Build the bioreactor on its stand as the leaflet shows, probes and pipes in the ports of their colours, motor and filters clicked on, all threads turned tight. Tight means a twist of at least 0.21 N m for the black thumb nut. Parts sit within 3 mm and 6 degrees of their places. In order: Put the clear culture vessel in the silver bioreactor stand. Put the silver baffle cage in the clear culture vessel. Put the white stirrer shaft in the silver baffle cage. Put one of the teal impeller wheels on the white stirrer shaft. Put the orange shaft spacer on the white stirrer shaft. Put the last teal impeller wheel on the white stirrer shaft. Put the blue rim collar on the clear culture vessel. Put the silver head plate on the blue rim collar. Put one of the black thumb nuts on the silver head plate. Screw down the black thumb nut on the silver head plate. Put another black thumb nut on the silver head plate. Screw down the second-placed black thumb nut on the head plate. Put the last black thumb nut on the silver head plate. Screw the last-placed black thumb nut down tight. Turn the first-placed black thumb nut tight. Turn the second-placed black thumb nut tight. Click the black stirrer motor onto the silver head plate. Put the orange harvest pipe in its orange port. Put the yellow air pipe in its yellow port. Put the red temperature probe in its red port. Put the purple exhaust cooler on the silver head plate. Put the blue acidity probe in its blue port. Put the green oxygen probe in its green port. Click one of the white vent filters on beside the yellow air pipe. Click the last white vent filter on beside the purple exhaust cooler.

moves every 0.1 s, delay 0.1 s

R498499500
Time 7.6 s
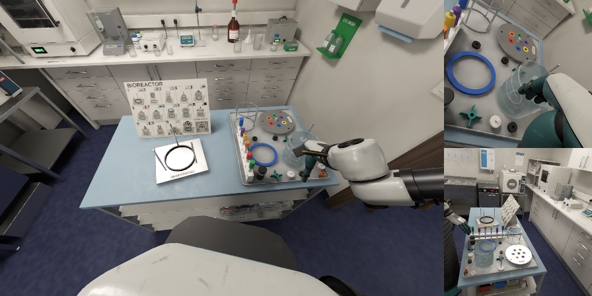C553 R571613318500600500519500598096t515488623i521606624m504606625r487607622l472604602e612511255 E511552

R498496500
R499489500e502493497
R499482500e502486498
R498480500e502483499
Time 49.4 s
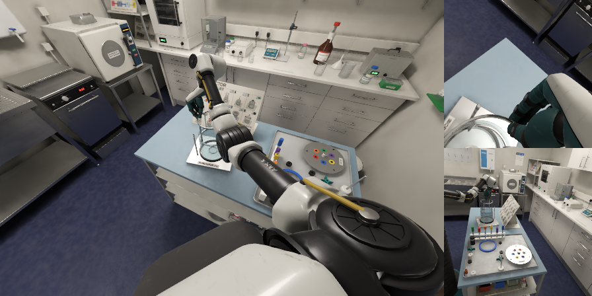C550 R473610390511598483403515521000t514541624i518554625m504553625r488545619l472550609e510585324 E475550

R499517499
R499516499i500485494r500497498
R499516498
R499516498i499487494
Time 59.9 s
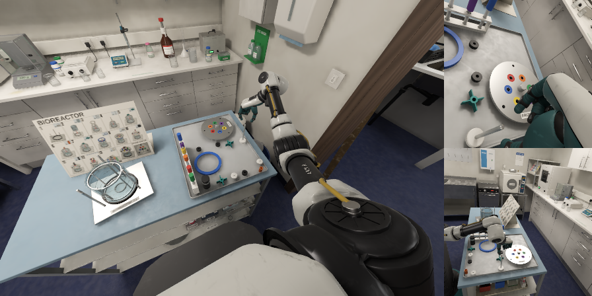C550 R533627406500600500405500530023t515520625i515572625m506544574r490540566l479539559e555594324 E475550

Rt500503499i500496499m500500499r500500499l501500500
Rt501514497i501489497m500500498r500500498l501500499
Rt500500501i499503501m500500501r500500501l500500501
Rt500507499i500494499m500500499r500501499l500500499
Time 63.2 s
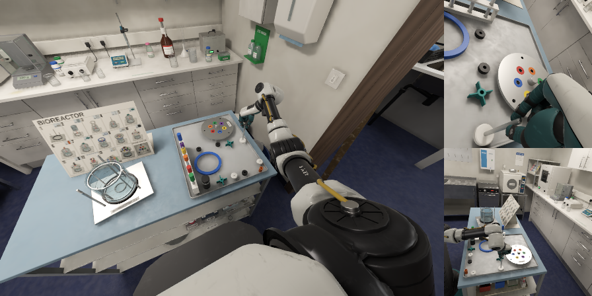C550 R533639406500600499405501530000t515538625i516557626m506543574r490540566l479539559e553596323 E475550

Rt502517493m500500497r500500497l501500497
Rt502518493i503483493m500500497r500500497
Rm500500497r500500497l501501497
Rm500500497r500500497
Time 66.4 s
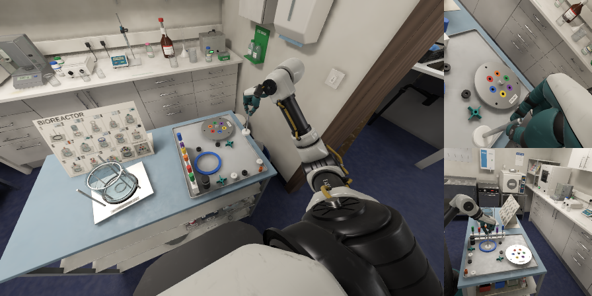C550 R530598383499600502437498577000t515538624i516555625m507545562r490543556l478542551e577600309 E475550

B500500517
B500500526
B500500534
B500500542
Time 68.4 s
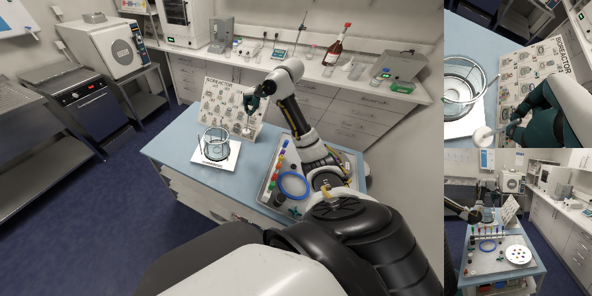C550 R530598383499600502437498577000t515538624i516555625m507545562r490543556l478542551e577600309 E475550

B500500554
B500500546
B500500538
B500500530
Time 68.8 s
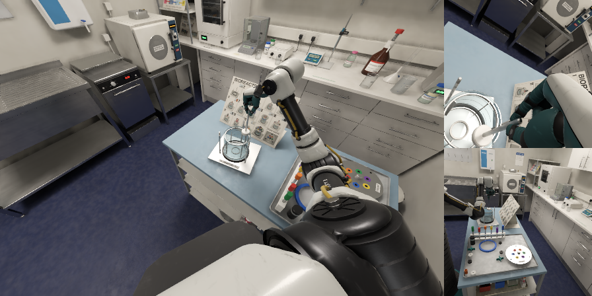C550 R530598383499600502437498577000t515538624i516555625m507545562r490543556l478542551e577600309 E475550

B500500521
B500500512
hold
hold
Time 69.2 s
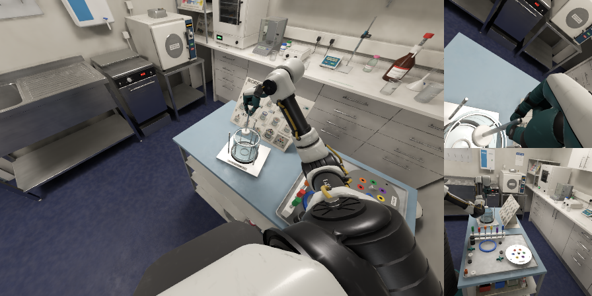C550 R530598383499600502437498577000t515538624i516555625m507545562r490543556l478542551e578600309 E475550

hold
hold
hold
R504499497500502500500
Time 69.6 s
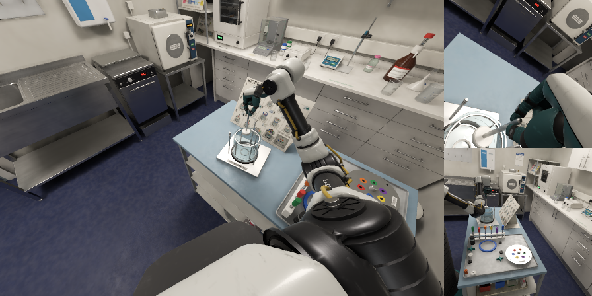C550 R530598383499600502437498577000t515538624i516555625m507545562r490543556l478542551e577600310 E475550

R508502496499504501500
R508510496499504501500
R505519497499503501500
R501527498
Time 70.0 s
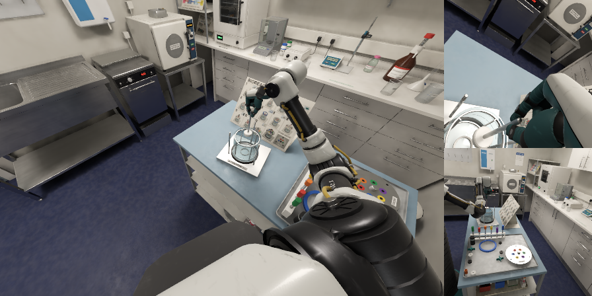C550 R533600382498600501440498580000t515538624i516555625m507545562r490543556l478542551e583598307 E475550

R499531499
R498532499
R499530499
R499528499
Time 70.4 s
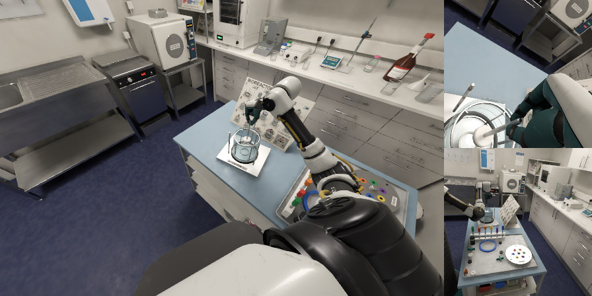C550 R533613382497600500441498580000t515538624i516555625m507545562r490543556l478542551e584603301 E475550

R499525499
R499521499
R499519499
R499515499
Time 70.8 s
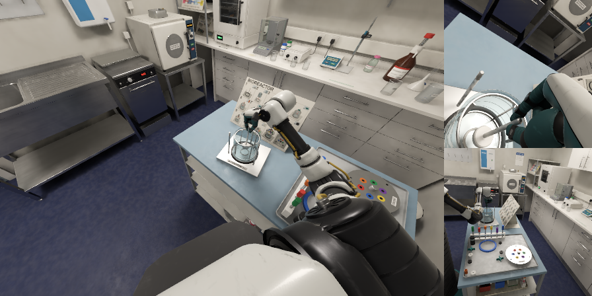C550 R533624382497600500441498581000t515538624i516555625m507545562r490543556l478542551e583608297 E475550

R499513499
R499509499
R499507499
R499503499
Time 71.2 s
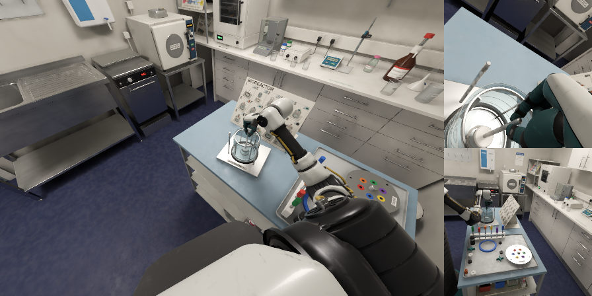C550 R533630382497600500441498580000t515538624i516555625m507545562r490543556l478542551e581610295 E475550

hold
hold
hold
R499499499
R499501499
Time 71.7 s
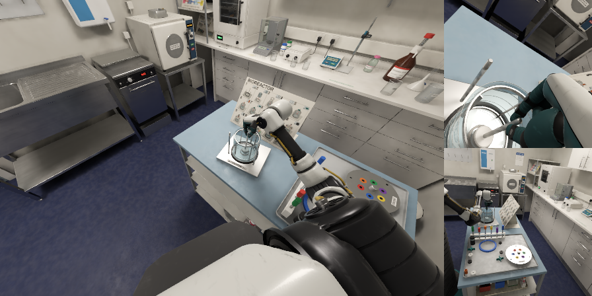C550 R533631382497600501441498580000t515538624i516555625m507545562r490543556l478542551e581611295 E475550

R499502499
R499503499
R499503499
R499503499
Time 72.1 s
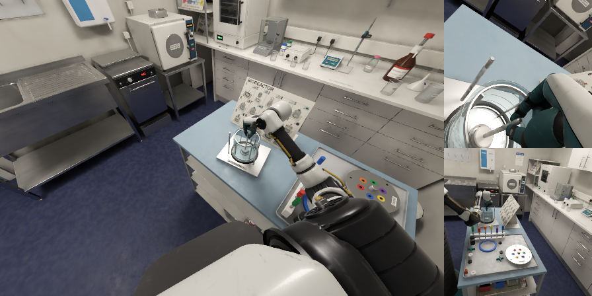C550 R533633382498600501441498580000t515538624i516555625m507545562r490543556l478542551e581611294 E475550

R499503499
R499503499
R499503499
R499503500
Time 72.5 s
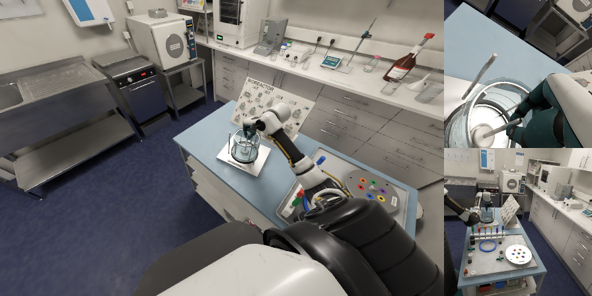C550 R533635382497600501441498580000t515538624i516555625m507545562r490543556l478542551e580612293 E475550

R499498499
hold
hold
hold
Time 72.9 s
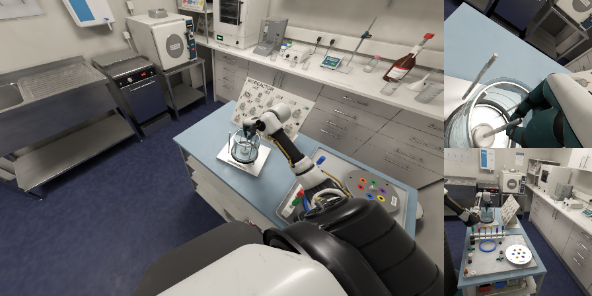C550 R533635382497600501441498580000t515538624i516555625m507545562r490543556l478542551e580612294 E475550

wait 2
Rt502514495i502487495
Rt501505498i501495498
Rt500499500i500501500
Rt500497500i500503500
Rt500496500i499505500
Rt500489500i499511500m500500502r500499504l500499501
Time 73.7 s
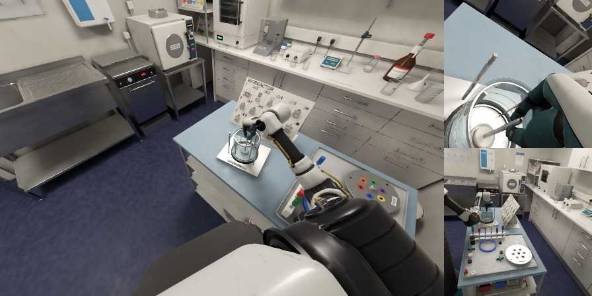C550 R533635382497600501441498580000t515536624i516557626m507545562r490543556l478542551e580612293 E475550

Ri499509500m500499507l501498505
Rt500494500m500499505r500497504l500499504
Rm500499507r500499505l500499503
Rm500500505r500499505l500500502
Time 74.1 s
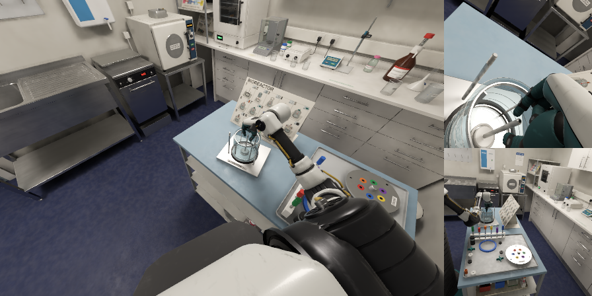C550 R533635382497600501441498580014t515526624i515567625m507544568r490541560l478540555e580612293 E475550

Rm499500505r500501503
Rr500500502l501500502
hold
Rm500500501l500500502
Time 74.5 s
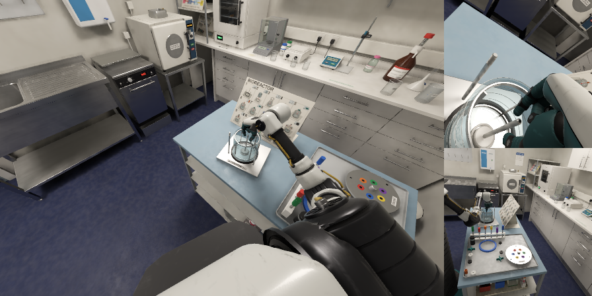C550 R533635382497600501441498580015t515526624i515568625m506543573r490540565l479539558e580612293 E475550

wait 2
R499488500l500500501
R499478500
R499472499
R499473498
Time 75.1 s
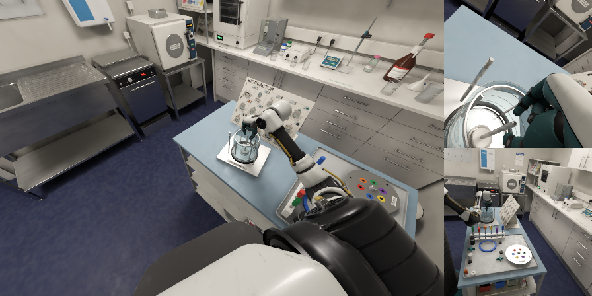C550 R533631382498600501441498580014t515526624i515568625m506543574r490540566l478540559e581611295 E475550

R499476499
R498481499
R499489499
hold
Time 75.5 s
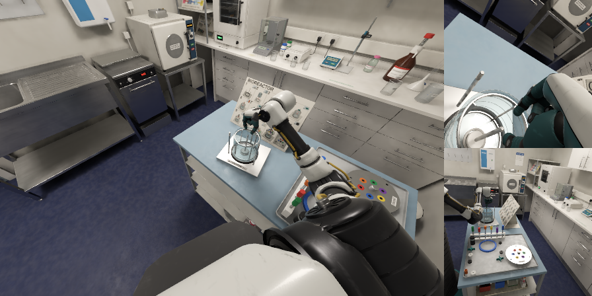C550 R533622382498600501441498580014t515526624i515568625m506543574r490540566l478540559e583607298 E475550

hold
hold
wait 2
R498499500
hold
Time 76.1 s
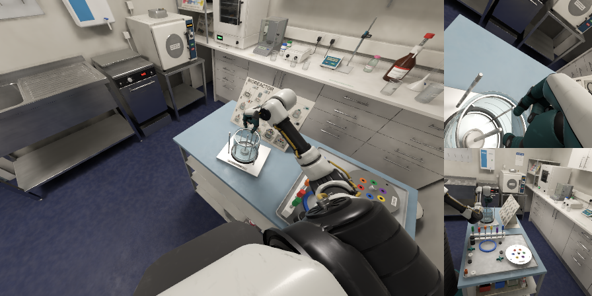C550 R533621382497600501441498580014t515526624i515568625m506543574r490540566l478540559e583606298 E475550

hold
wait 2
Rt500496501i500505501m500500504
Rt500485502i501517502m499505523
Rt500472501i504528501m498528544
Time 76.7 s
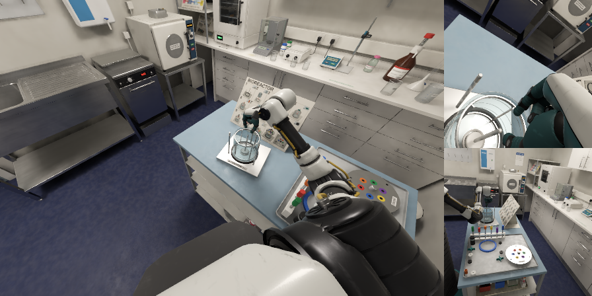C550 R533621382497600501441498580016t515525625i515569626m506543575r490540566l478540559e583607298 E475550

Rt500469498i506527499m498552544
Rt500477496i506520496m501551525
Rt500488497i505510497m502536506
Rm502517500
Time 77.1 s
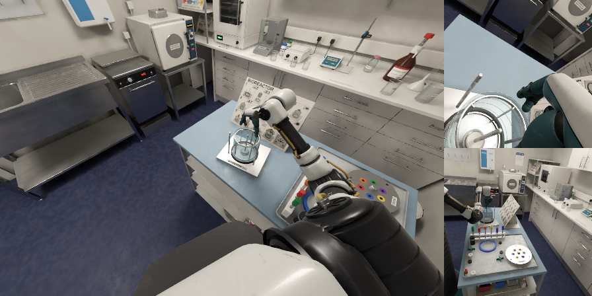C550 R533621382497600501441498580087t515493624i521600626m504589626r490540566l478540559e583607298 E475550

hold
hold
B500500499
B500500491
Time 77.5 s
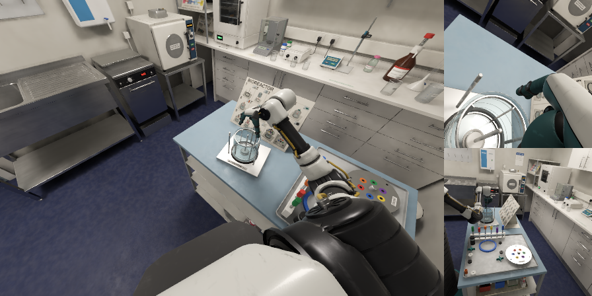C550 R533621382497600501441498580096t515488623i523602626m506606626r490540566l478540559e583607298 E475550

B500500477
B500500462
B500500448
B500500438
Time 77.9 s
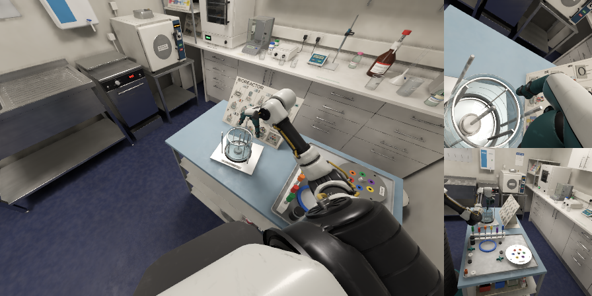C550 R533621382498600501441498580096t515488623i523602626m506606626r490540566l478540559e581607300 E475550

B500500431
B500500429
B500500430
B500500432
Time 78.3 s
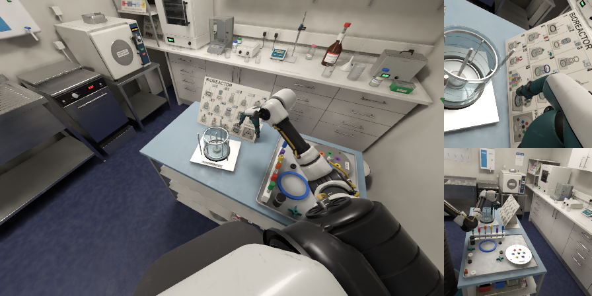C550 R533621382497600501441498580096t515488623i523602626m506606626r490540566l478540559e581607301 E475550

B500500442
B500500453
R499499500500500499500 B500500465
B500500481
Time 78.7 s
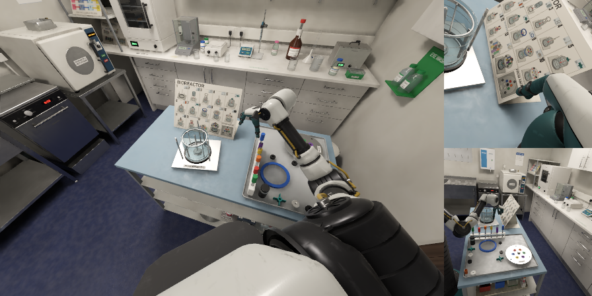C550 R533621382497600501441498580096t515488623i523602626m506606626r490540566l478540559e582607300 E475550

hold
hold
hold
hold
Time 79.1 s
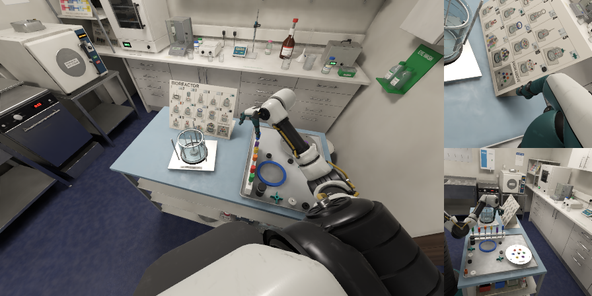C550 R533621382498600501441498580096t515488623i523602626m506606626r490540566l478540559e582607299 E475550

R499498499
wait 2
R504499494500506500500t500510502i500497500m500494500
R509500488500514500500t500516502i500491500m500488500
R515500480500522499500t500515501m500489500
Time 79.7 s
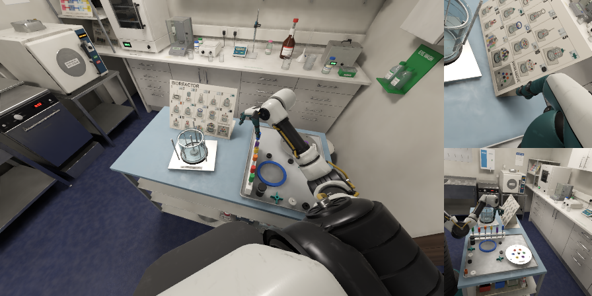C550 R534621381498600501443498582096t515490624i523600626m506605626r490540566l478540559e583607298 E475550

R519501475500527499500t500510499i500495498m500489499
R522503470500531499500t500508500i500493499m500489500
R523505466500534500500t500512500i500489500m500488500
R523508463500536500500t500505500i500488500m500488500
